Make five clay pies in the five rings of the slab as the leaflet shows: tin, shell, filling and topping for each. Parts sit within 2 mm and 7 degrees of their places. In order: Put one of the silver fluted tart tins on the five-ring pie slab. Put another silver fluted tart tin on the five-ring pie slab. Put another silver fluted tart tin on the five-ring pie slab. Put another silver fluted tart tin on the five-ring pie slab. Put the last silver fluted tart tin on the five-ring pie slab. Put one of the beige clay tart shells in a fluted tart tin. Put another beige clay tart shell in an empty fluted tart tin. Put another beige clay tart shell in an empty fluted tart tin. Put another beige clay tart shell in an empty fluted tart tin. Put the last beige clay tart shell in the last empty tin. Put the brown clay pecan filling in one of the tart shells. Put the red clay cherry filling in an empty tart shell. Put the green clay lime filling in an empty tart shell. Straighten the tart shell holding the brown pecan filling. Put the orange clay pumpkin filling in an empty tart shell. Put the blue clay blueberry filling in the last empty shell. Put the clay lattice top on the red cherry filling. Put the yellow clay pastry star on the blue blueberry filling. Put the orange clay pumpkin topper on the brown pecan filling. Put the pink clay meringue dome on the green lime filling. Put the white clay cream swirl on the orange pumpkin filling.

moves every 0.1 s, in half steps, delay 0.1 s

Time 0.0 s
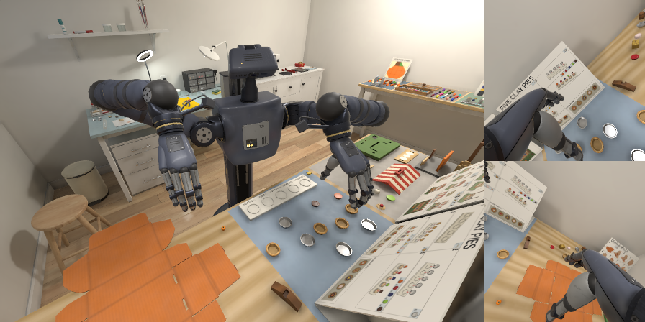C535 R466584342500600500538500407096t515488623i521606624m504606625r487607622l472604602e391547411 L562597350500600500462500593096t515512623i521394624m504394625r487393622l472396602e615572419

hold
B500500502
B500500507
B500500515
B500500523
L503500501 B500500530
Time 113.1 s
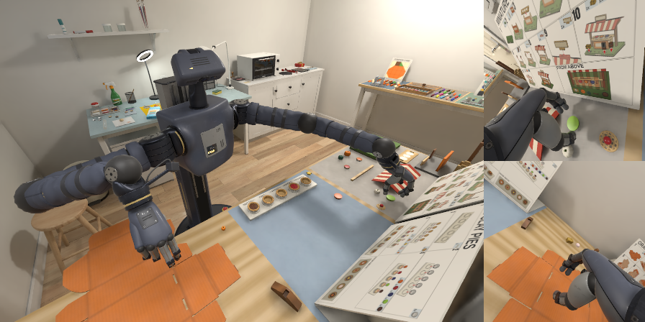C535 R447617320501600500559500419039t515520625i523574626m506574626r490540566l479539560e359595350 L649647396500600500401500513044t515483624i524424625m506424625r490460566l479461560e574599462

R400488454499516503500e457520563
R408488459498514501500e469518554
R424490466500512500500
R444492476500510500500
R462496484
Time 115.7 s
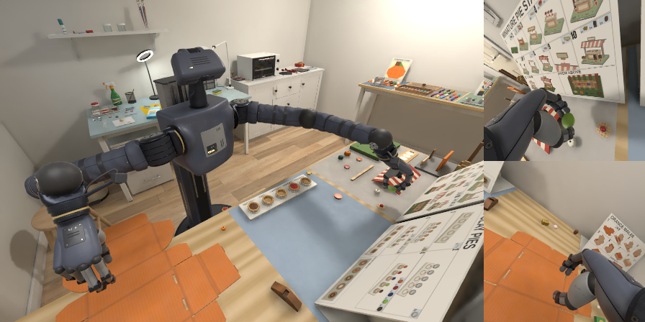C535 R420613308501600500546500411039t515520625i523574626m506574626r490540566l479539560e347601369 L641637395500600500403500523026t515475624i524433625m506434625r490460561l479461556e576596471

L394488494501520502500
L392498495501520502500
L394502494499520503500
L392502495499520503500
L392502495501520504500e501496519
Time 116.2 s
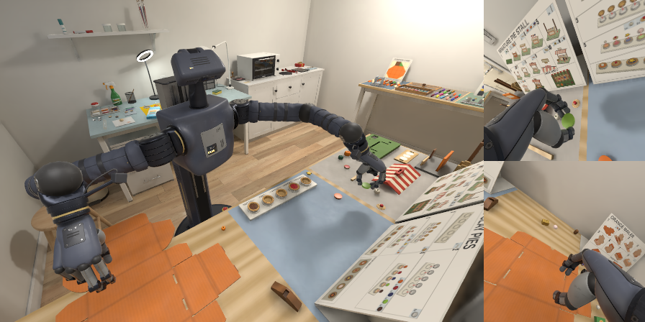C535 R420613308501600500546500411039t515520625i523574626m506574626r490540566l479539560e347601369 L614633395501600499408501540026t515475624i524433626m506435625r490459560l478460554e578596485

L392502495501520502500
L392502495501522502500
L394500494501522502500
L394500494501520502500
L392502495501520502500
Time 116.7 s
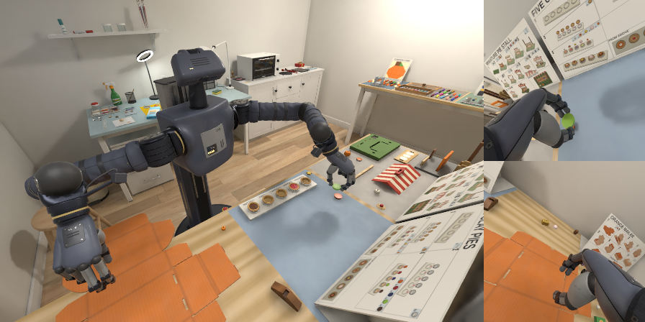C535 R420613308501600500546500411039t515520625i523574626m506574626r490540566l479539560e348601368 L585634394501600499418501557026t515475624i524433626m506435625r490459560l478460554e578596489

L392502495501520502500
L394500494501520502500e499494473
Re500498500 L394500494501522502500e497494467
L394500494500522500500e498496458
L394504494503520501500e496500448
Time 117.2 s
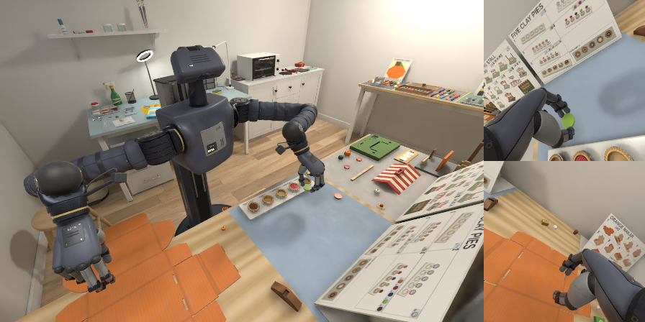C535 R420614308501600500546500411039t515520625i523574626m506574626r490540566l479539560e347601369 L554634394500600500431500573026t515475624i524433626m506435625r490459560l478460554e578596480

L394498494501520502500
L394504496501520502500
L405514496500518500500
L422524497500516500500
L450536497501512502500
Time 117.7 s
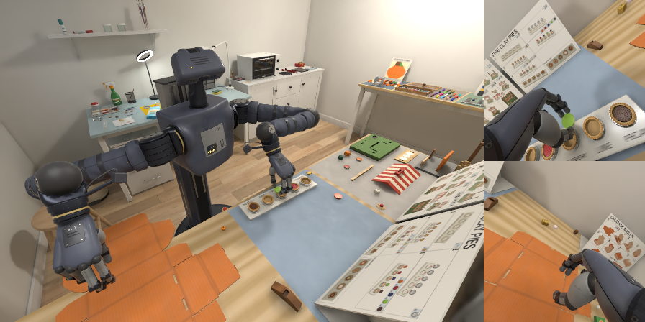C535 R420613308501600500546500411039t515520625i523574626m506574626r490540566l479539560e348601369 L529635393500600500444500583026t515475624i524433626m506435625r490459560l478460554e575597467

L477540500501508502500
L494532500
L500520500
L500510500
L500504500
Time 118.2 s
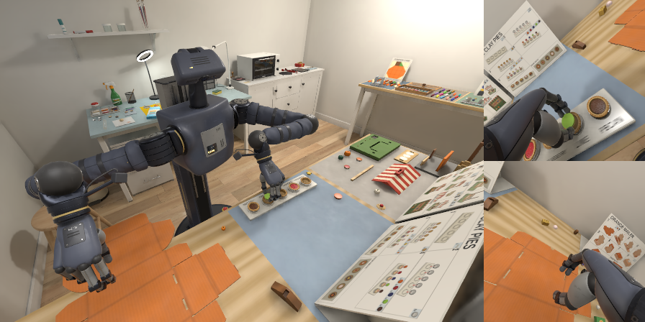C535 R420613308501600500546500411039t515520625i523574626m506574626r490540566l479539560e348601369 L522643393500600500449500586026t515475624i524433626m506435625r490459560l478460554e574602464

hold
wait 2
L503504501t500497500i500501500m500501500
L503506501t501500500i500501500m500501500
Lt500501500i500499500m500499500
Lt500503500i500497500m500497500
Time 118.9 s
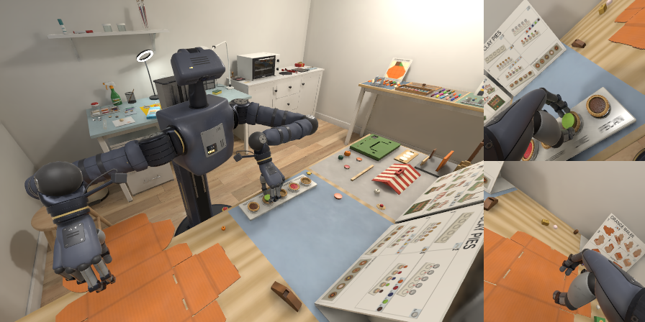C535 R420613308501600500546500411039t515520625i523574626m506574626r490540566l479539560e348601369 L522645393500600500449500586027t515476625i524433626m506434626r490459560l478460554e574603464

L500496500t500504500i500495500m500495500
L498490501t500507500i500491500m500490500r500500502l500500501e501486497
L498478501t500514500i500485500m500484500r500501503l500500502
L495470498t500510500r500502503
L476474486r500501503l500500502
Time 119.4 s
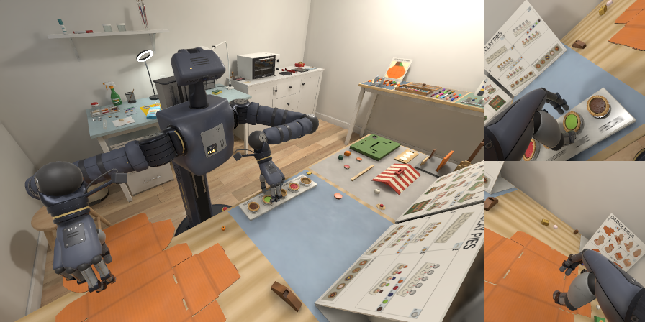C535 R420613308501600500546500411039t515520625i523574626m506574626r490540566l479539560e348601368 L522642393500600500449500586047t515485625i524422626m506423626r490459561l478460555e574601464

L456482473
R499500498 L445492465r500500502l500500502
L445502465r500500502
L456512473l501501502
L469518484r500499501
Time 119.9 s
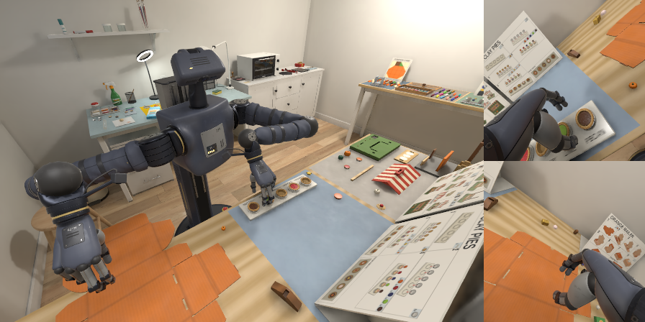C535 R420613308501600500546500411039t515520625i523574626m506574626r490540566l479539560e348601368 L511639387500600500449500586060t515490624i524415626m506416626r490460565l478460558e568599450

L484518491
L494514496
hold
L500502500
hold
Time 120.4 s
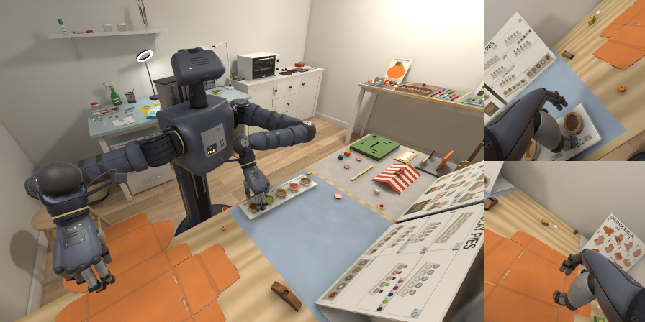C535 R420613308501600500546500411039t515520625i523574626m506574626r490540566l479539560e348601368 L507642384500600500449500586060t515491624i524415626m506416626r490460566l479461559e565601445

hold
hold
L501516502t500495500i500507500m500505500
L501530502i500510500e499510503
L500530500i500505500m500505500
L502518499t500496500i500504500m500505500
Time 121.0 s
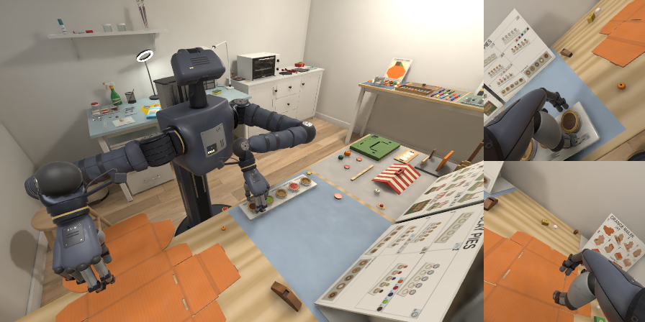C535 R420613308501600500546500411039t515520625i523574626m506574626r490540566l479539560e348601368 L507646384500600500449500586050t515487625i524423626m506420626r490460566l479461559e565603445

Lt500496500m500505500
Lt500496500
Lt500499500i500502500m500501500
Lt500498499i500503499r500500498l500500499
Lt500497499i500504499m500502499r500500497l500500498
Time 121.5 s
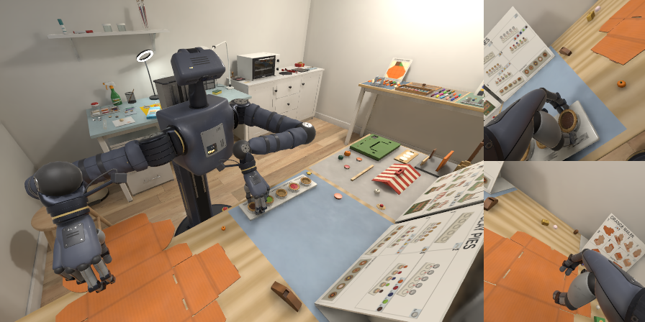C535 R420613308501600500546500411039t515520625i523574626m506574626r490540566l479539560e348601368 L507648384500600500449500586044t515484624i524425626m506425626r490460566l479461559e565604446

hold
Lt500496500l500500498
Lr500499499
hold
hold
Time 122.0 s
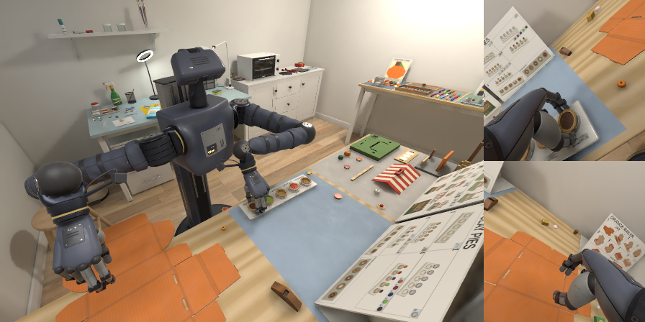C535 R420613308501600500546500411039t515520625i523574626m506574626r490540566l479539560e348601368 L507648384500600500449500586043t515484624i524426625m506425625r491459563l479461556e565604446

hold
L502500499t500498500i500501500
L504500499499502498500t500500499i500501500m500501500
Lt500501500i500498500m500498500
L500498500500500500500t500503500i500497500m500497500
L500494500t500504500i500495500m500495500
L500486500i500494500m500495500r500500501l500500501
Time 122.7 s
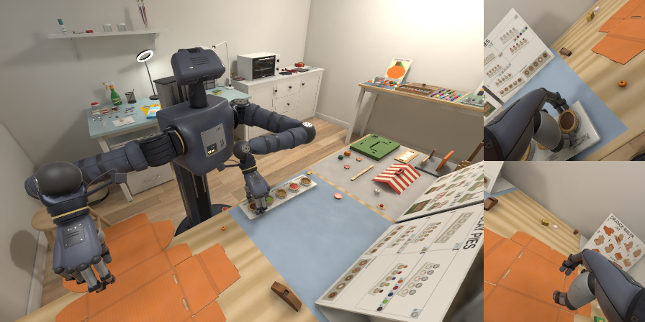C535 R420613308501600500546500411039t515520625i523574626m506574626r490540566l479539560e348601368 L507648384500600500450500586047t515486624i524424625m506424625r491459563l479461556e565603446

L500472500t500501500m500496500r500500502l500500502
L505460502
L530454506r499500502l500500502
L558454513
L585466518i499500500r500501501
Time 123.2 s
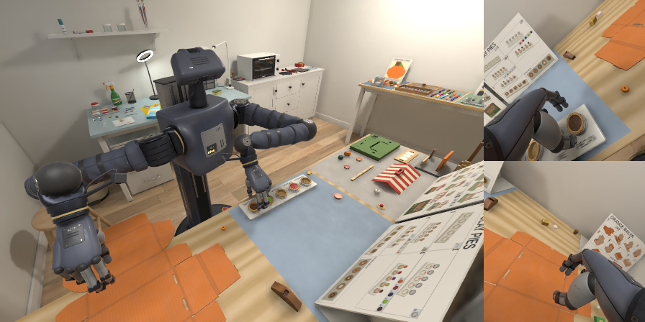C535 R420613308501600500546500411039t515520625i523574626m506574626r490540566l479539560e348601368 L510640384500600500450500586055t515488624i524418625m506419625r490459565l479461558e567599447

L604482522e538488597
L611494523e535492607
L611498523
L611500523
L611500523
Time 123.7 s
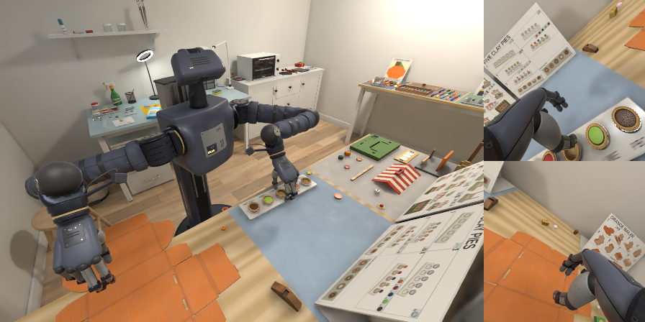C535 R420613308501600500546500411039t515520625i523574626m506574626r490540566l479539560e348601368 L536635389500600500450500586055t515488624i523418625m506419625r490460566l478461559e576597472

L613500523
L613500523
L611500523
L611500523e497494555
L611502523
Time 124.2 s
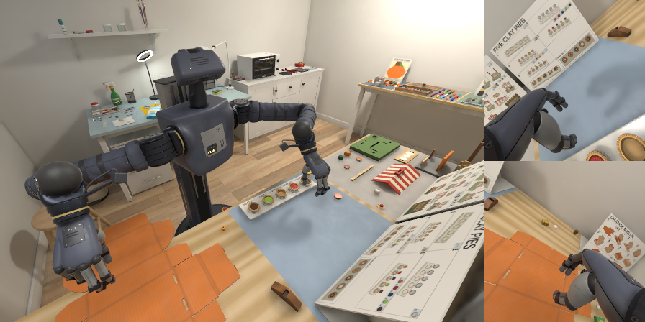C535 R420613308501600500546500411039t515520625i523574626m506574626r490540566l479539560e348601368 L566635394500600500450500586055t515488624i523418625m506419625r490460566l478461559e578598492

L608506522
L595522521
L578534516
L553542510
L527544505
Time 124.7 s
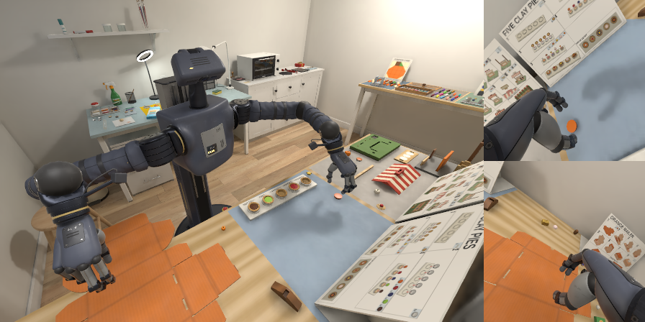C535 R420613308501600500546500411039t515520625i523574626m506574626r490540566l479539560e348602368 L593639399500600500450500586055t515488624i523418625m506419625r490460566l478461559e577599501

L511534502
L503522501
L500510500
hold
L500500500
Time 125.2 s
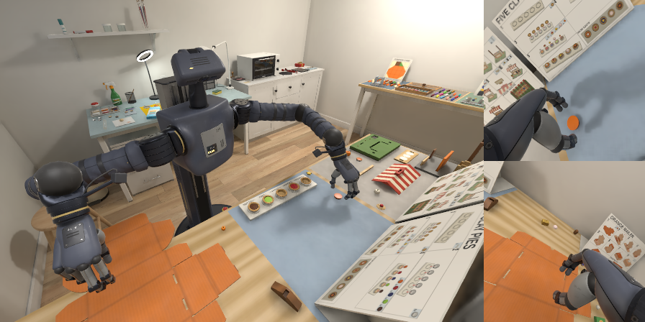C535 R420613308501600500546500411039t515520625i523574626m506574626r490540566l479539560e348601368 L596647400500600500450500586055t515488624i523418625m506419625r490460566l478461559e577602501

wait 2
L498516501t500495500i500505500m500505500
L498530501
L498530501t500495500i500505500m500505500
L500518500t500496500i500505500m500505500
L500508500t500496500i500505500m500504500
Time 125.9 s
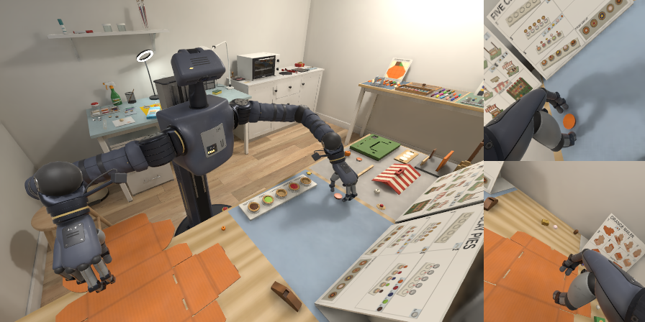C535 R420613308501600500546500411039t515520625i523574626m506574626r490540566l479539560e348601368 L596652400500600500450500586045t515484624i523423625m506423625r490460566l478461559e576604502

Lt500496500i500505500m500504500
Lt500496500i500505500m500504500
Lt500496500i500505500m500504500
Lt500496500i500505500m500504500
Lt500496500i500505500m500504500
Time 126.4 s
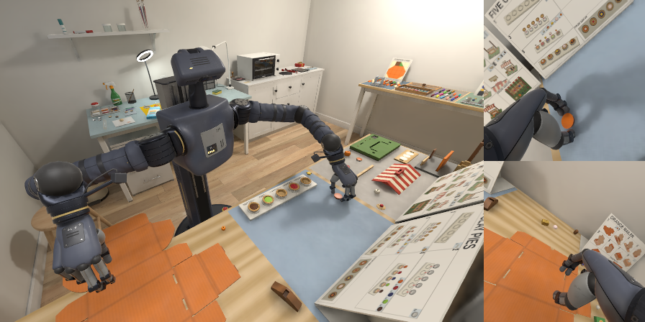C535 R420613308501600500546500411039t515520625i523574626m506574626r490540566l479539560e348601368 L596652400500600500450500586033t515479624i523431625m506430625r490460566l478461559e576605502

Lt500495500i500505500m500504500
Lt500498500i500503500m500504500
L500496500t501500500i500500499m500505500
L500490500t500496499i500503499m500500499
L500476500t500492498i500504499m500500499r500500498l501500498e502484499
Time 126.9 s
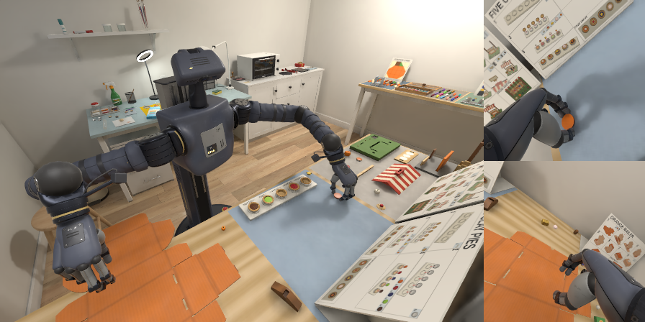C535 R420613308501600500546500411039t515520625i523574626m506574626r490540566l479539560e348601368 L596652400500600500449500586027t515478625i524435626m506435625r490460566l478461559e576605501

L499462503i500503500r500500497
L486448509t501494500r500500497l500500497
L469442520i499504499m500502499r500500497
L448452534r500499498l500499498
L430468547t501495499
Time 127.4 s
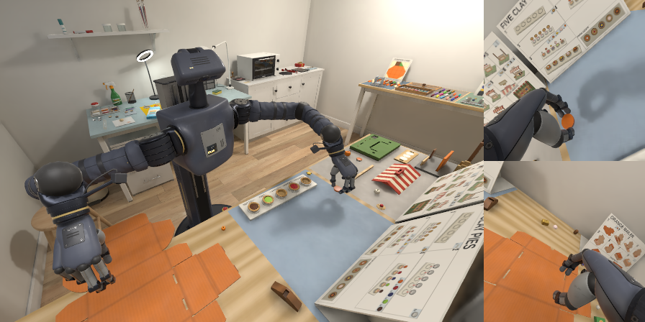C535 R420613308501600500546500411039t515520625i523574626m506574626r490540566l479539560e348601368 L593642402500600500449500586026t515476625i524435626m506434625r490460562l479461556e576600504

L419486553t501494498m500502500r500499499
L419496553l500500499
L426504548r499499499e485492546
L435510543e485494542
L455520529e489500529
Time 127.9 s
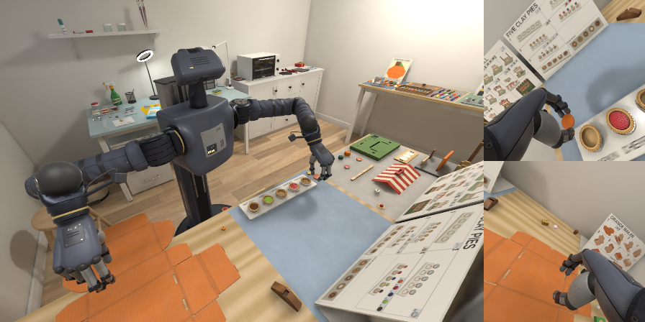C535 R420613308501600500546500411039t515520625i523574626m506574626r490540566l479539560e348601368 L574638415501600500449501586026t515476624i524435625m506435625r490459560l478460555e573598517

L474528516
L489528506
L496520501
hold
L501504502
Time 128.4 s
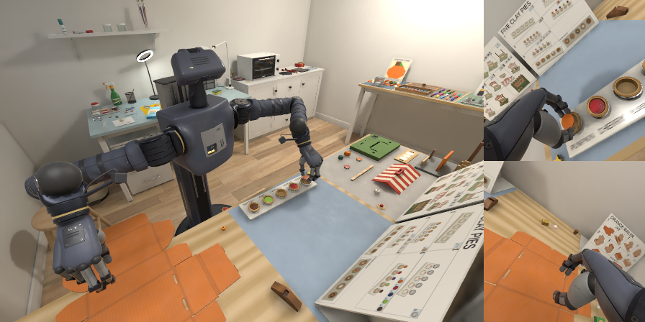C535 R420613308501600500546500411039t515520625i523574626m506574626r490540566l479539560e348601368 L567643420500600500450500586026t515476624i524435625m506435625r490458560l478460554e571599521

hold
hold
hold
L500502500t500497500i500502500m500501500
L499506498t500501500i500501500m500501500
Lt500501500i500499500m500498500
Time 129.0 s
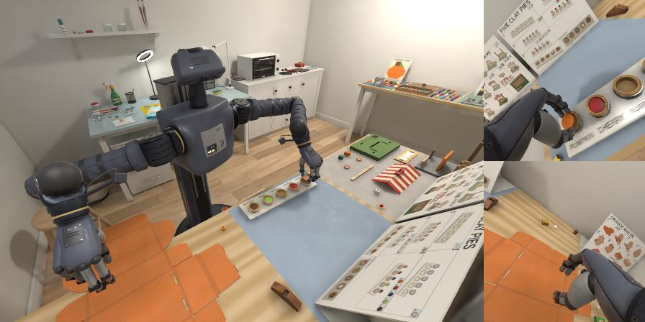C535 R420613308501600500546500411039t515520625i523574626m506574626r490540566l479539560e348601368 L567644420500600500449500586027t515477624i524435626m506434625r490458560l478460554e571599521

L500500500t500502500i500497500m500497500
L500494500t500503500i500495500m500495500
L500488500t500507500i500489500m500491500r500501501l500500501
L501474502t500504500i500491500r500500502l500500502
L501460508500498500500r500500502l500500503
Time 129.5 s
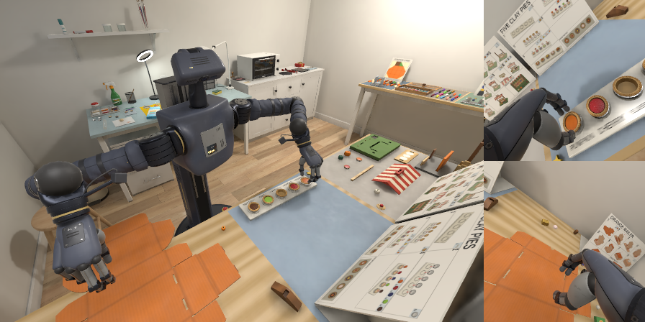C535 R420613308501600500546500411039t515520625i523574626m506574626r490540566l479539560e348601368 L567643420500600500450500586041t515482625i524426626m506427625r490459561l478460555e571599521

L503452531500496500500i500499500r500500502l500500502
L508450557500492500500r500500502l500500502
L510454579500490500500r500500502l501500501
L511460594500490500500r500500502l501500501
L513464600501490502500
